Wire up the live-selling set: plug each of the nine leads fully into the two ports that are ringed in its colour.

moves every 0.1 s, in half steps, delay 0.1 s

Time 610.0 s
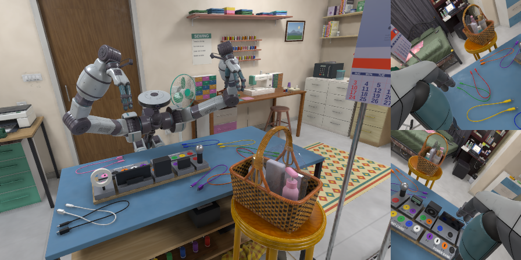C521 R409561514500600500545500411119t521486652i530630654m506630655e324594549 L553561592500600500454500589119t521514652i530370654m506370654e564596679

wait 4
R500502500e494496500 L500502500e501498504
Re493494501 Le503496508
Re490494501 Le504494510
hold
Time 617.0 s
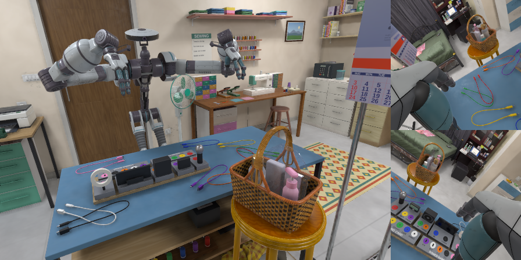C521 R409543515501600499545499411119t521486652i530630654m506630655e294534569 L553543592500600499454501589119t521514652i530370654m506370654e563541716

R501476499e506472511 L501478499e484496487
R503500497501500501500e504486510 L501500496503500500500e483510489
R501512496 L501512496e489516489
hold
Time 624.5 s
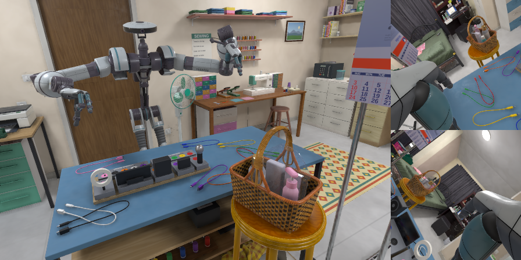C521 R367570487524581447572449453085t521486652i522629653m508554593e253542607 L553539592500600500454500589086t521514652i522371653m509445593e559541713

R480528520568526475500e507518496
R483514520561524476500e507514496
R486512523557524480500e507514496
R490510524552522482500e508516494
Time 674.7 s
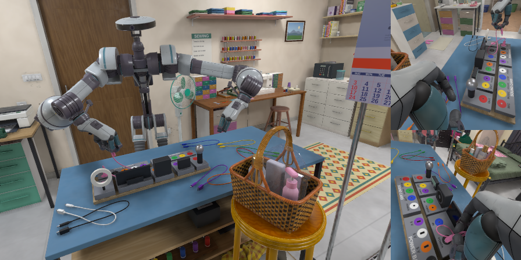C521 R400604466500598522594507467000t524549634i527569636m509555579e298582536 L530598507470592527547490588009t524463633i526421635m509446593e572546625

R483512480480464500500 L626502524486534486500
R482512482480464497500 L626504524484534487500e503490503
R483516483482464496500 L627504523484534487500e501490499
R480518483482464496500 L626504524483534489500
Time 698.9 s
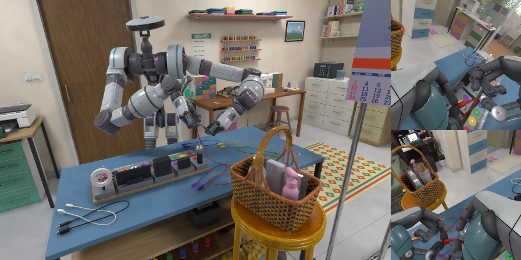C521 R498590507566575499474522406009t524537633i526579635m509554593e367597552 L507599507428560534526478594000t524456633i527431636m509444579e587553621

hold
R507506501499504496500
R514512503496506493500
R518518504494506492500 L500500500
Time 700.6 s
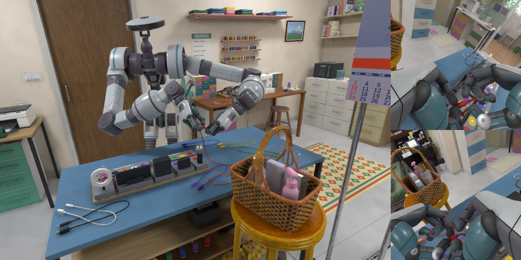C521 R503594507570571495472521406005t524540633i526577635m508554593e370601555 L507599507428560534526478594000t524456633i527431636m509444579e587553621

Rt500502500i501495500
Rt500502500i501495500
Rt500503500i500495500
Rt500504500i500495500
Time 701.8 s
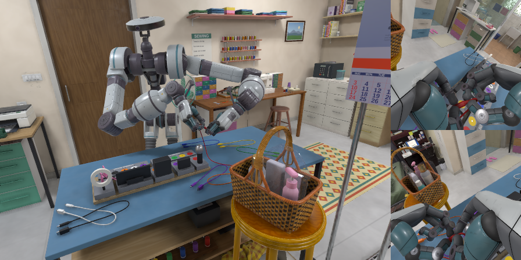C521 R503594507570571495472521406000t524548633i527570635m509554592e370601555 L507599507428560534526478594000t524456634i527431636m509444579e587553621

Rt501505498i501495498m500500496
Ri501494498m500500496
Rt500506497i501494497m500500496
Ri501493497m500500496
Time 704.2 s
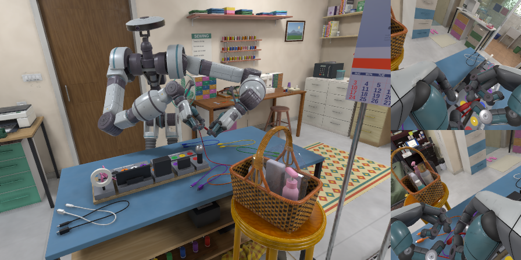C521 R503594507570571495472521406000t524548634i527569636m509555582e370601555 L511598505428560534526478594009t524463634i526421635m509446592e587553621

Rm500500499 L574528489490498484500
Rt500504498 L558526496484498479500e514444514
L547522499482496473500e517428517
Rm500500501 L545524497483496472500e510462521
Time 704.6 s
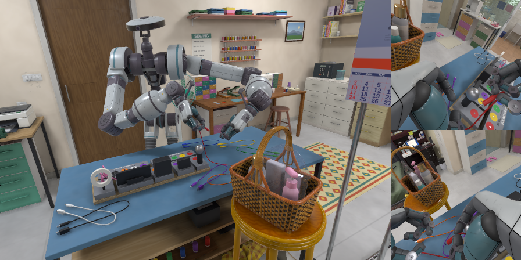C521 R503595507570571495472521406000t524548634i528569636m509555581e370601555 L526604503433568529523482596009t524463634i526421635m509446592e588549623

L550530499480496469500e500522534
L561538499476496465500e493560549
L571542500473494462500e491558557
L579548497469492455500e493544558
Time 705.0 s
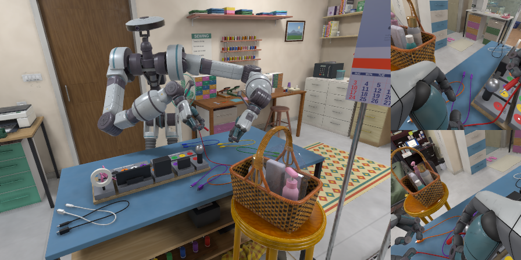C521 R503595507570571495472521406000t524548634i528569636m509555582e370601556 L537610502449584517518491598009t524463634i526421635m509446592e588550630

Rm500500501 L588556497466492446500e491540562
L591564500462492442500e487544564
L589566499463492443500e483550562
L575574499475494460500e486540537
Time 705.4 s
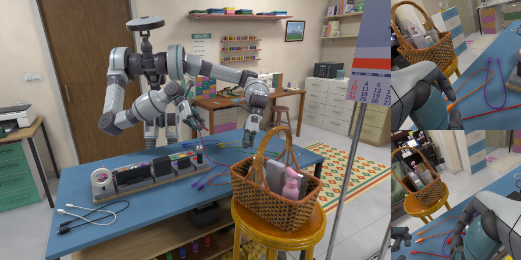C521 R503594507570571495472521406000t524548634i528569636m509555583e370601555 L555621500480598494512509599010t524463634i526421635m509446592e586559642

L557576494e491526508
Rm500500501 L533560493e497510494
L511544497499500499500e499506493
L500524500
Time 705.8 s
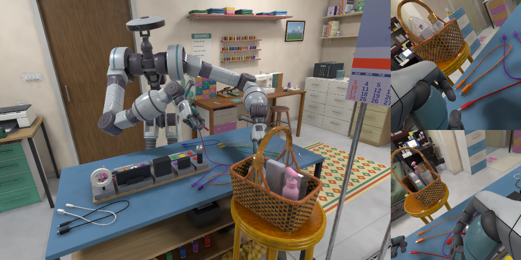C521 R503594507570571495472521406000t524548634i528569636m509555583e370601555 L568636499497598482512518598010t524463634i526421635m509446592e584564645

hold
hold
hold
Rm500500501
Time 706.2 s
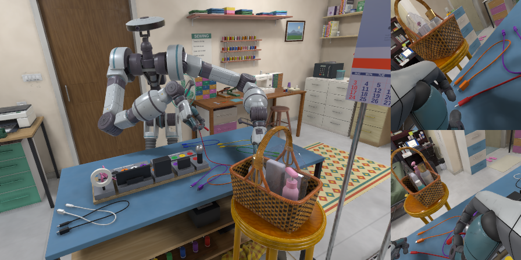C521 R503594507570571495472521406000t524548634i528569636m509555584e370601555 L568638499498598482512518598010t524463634i526421635m509446592e584565645

L497502497
L496504493
L492506486503502500500
L490510479
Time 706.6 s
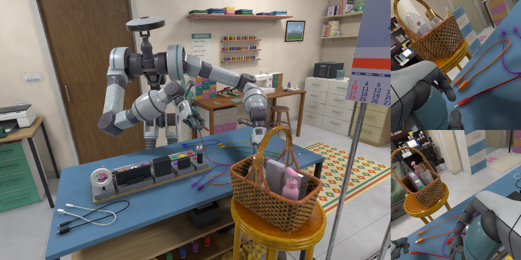C521 R503594507570571495472521406000t524548634i528569636m509555584e370601555 L568639499498598482512518598010t524463634i526421635m509446592e584565644

L489510475503502500500
L490510482503502500500
L494504489
L496502496
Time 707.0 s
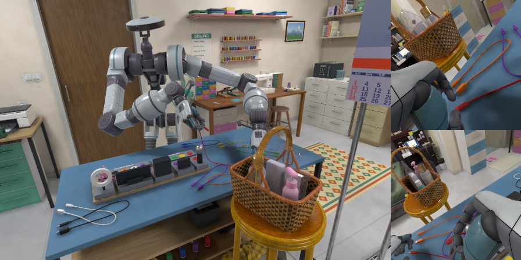C521 R503595507570571495472521406000t524548634i528569636m509555584e370602555 L566641494498599484514516598010t524463634i526421635m509446592e585564638

hold
hold
hold
hold
L500504500500502500500
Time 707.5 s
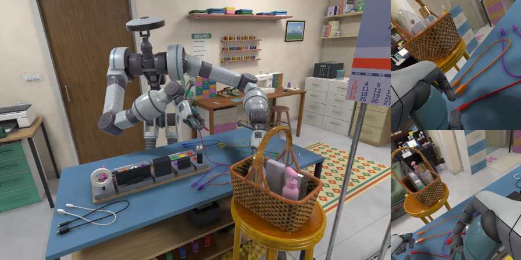C521 R503594507570571495472521406000t524548634i528569636m509555584e370601555 L566641494498599484514516598010t524463634i526421635m509446592e585564637

L500508500
L500512500
L500512500
L500512500501500499500
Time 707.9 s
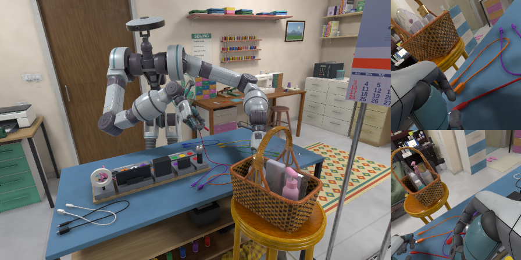C521 R503594507570571495472521406000t524548634i528569636m509555584e370601555 L566643494498599484515516598010t524463634i526421635m509446592e585564637

L500512500
L500512500
L500510500
L500510500
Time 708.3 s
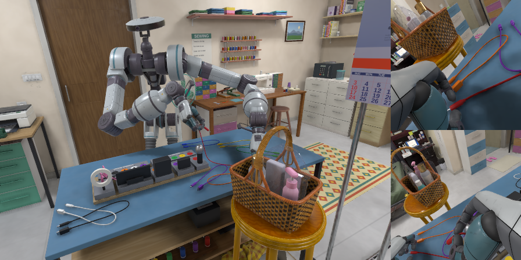C521 R503594507570571495472521406000t524548634i528569636m509555584e370601555 L566645494498599485515515598009t524463634i526421635m509446592e584566636

L500512500
L500500500
hold
hold
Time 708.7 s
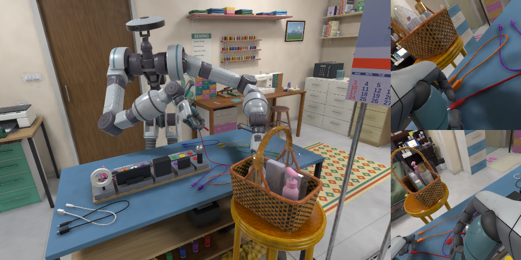C521 R503595507570571495472521406000t524548634i528569636m509555584e370602555 L566645494498599485515515598009t524463633i526421635m509446592e584566636

hold
hold
hold
Lt500498500i500503501
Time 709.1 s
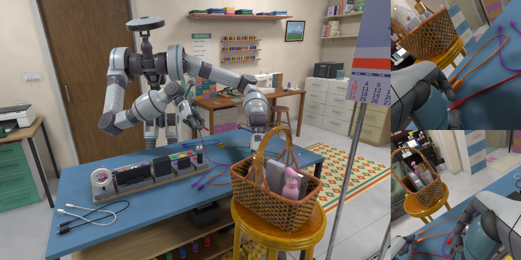C521 R503594507570571495472521406000t524548634i528569636m509555584e370602555 L566645494498599485515515598009t524463633i526421635m509446592e584566636

Lt500496500i500505501
hold
Lt500496500i501506500
Lt500497500i501506500
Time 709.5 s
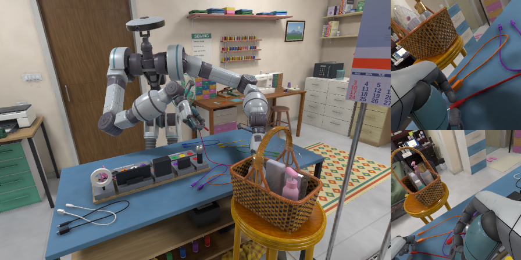C521 R503594507570571495472521406000t524548634i528569636m509555584e370602555 L566645494498599485515515598004t524459633i527426636m509446592e584566636

Lt500497500i501506500
Lt500497500i501506500
Lt500500499i500501499
Lt500499499i500502498
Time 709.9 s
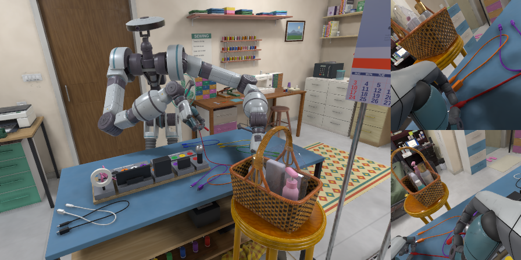C521 R503594507570571495472521406000t524548634i528569636m509555584e370601555 L566645494498599485515515598000t524457634i528432637m509446592e584566636

L500502500t501497498i501503497m500500496
L500502500
L500502500i501504499m500500496
L500504500m500500496
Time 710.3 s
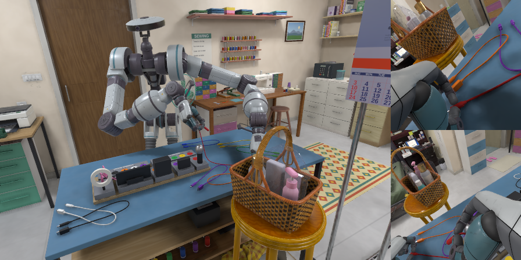C521 R503594507570571495472521406000t524548634i528569636m509555584e370602555 L566645494498599485515515598000t524457633i528432635m509445589e584566636

Lm500500496
Lm500500496
Li500503498m500500496
hold
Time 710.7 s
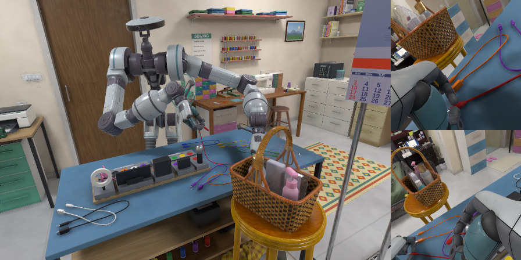C521 R503594507570571495472521406000t524548634i528569636m509555584e370601555 L566645494498599485515515598000t524457633i528432636m509445584e584566636

hold
hold
hold
hold
Lm500499499
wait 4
R501492499500492503500 L500486500t501496498i501504498
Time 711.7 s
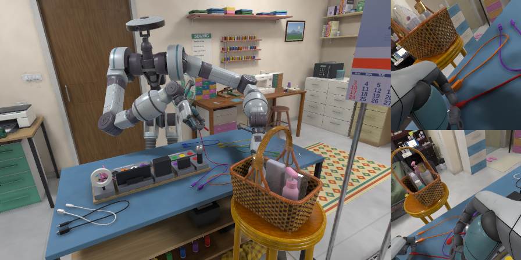C521 R503594507570571495472521406000t524548634i528569636m509555584e370602555 L566646494498599485515515598000t524457633i527432635m509444581e584566636

R500480497501482507500 L501464501t501494498i501506497m500500499
R500464494500468511500 L501428501m500500498
R500456494499458516500 L499406504501500504500
R499446493497448520500e486420446 L497384506507498513500
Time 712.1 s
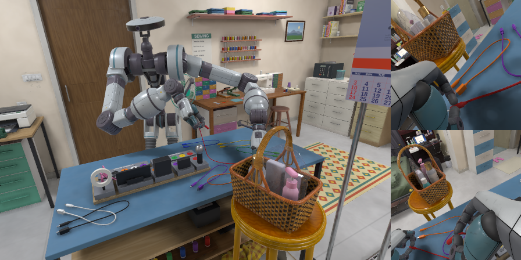C521 R503590507566575505486519403000t524548634i528569636m509555584e368594550 L566636494498599485515515598000t524456633i527432636m509444580e586559638

R500440494494442523500e490408442 L497374506513496521500
R501436493491440523500 L500368506517494525500
R501438493491438523500 L499370507518494527500
R494438492489438520500 L499368507517494528500
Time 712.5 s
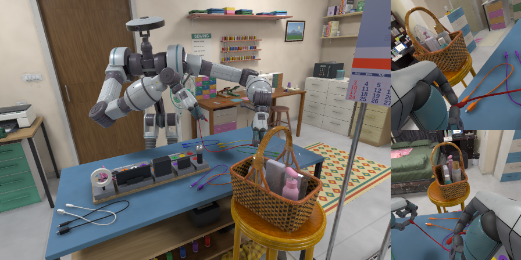C521 R503580507550584522517516403000t524548634i528569636m509555584e367581541 L564614495487599491511510599000t524456633i527432636m509444579e588555639

R486442489487438518500 L497368506517494528500
R475450486484440516500 L496368507517494528500
R466458483483440514500 L490370510515494527500
R459470482482440513500 L472380520514494528500
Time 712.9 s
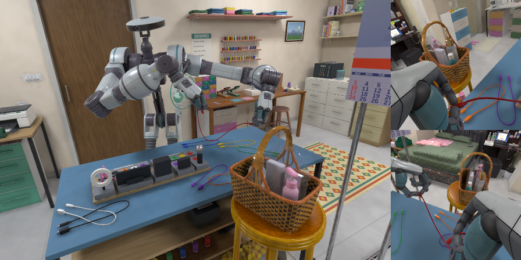C521 R499569505526592530554512417000t524548634i528569636m509555584e368565534 L563588497468595501505501600000t525456633i527432636m509444579e588551636

R453478482480440511500 L449396531514494528500e501492496
R449488480479440510500 L422430547514496531500e497514511
R448494482477440506500 L401462556514496531500e493532524
R448500482477440503500 L391492561513494530500e489550534
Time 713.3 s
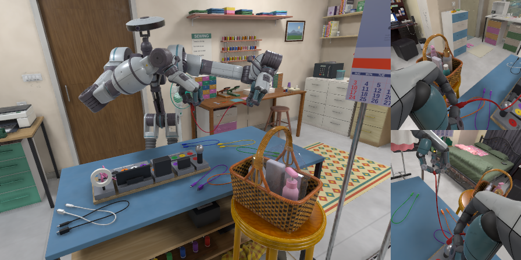C521 R489565501506597523583508445000t524548634i528569636m509555584e363557532 L553566504451587507502493600000t525456633i527432636m509444579e589550635

R448500482477440503500 L388502561513494530500e486554537
R448502482477440500500 L387508562513494530500e483556537
R448498482477442497500 L388504561511496531500e482552538
R451504484479448496500 L399506555511496528500
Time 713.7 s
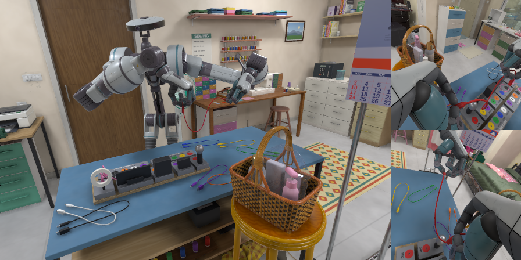C521 R479564496498600507598504482000t524548634i528569636m509555584e357555532 L530565516434575512500485599000t525456633i527432636m509444579e586561643

R458502486483456494500 L414504546508496525500
R470502490489468497500 L439504532506496517500
R482502493493478499500 L462506521503498511500
L483502508
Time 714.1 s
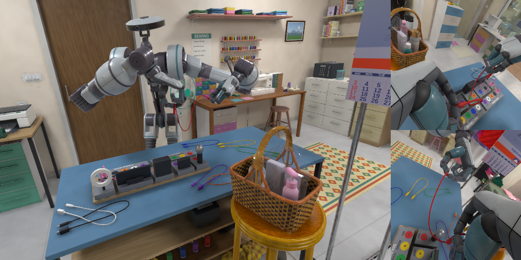C521 R470565493501600495599500514000t524548634i528569636m509555584e352557533 L511566526423563513500479598000t525456633i527432636m509444579e582569649

hold
L500500500501500501500
hold
hold
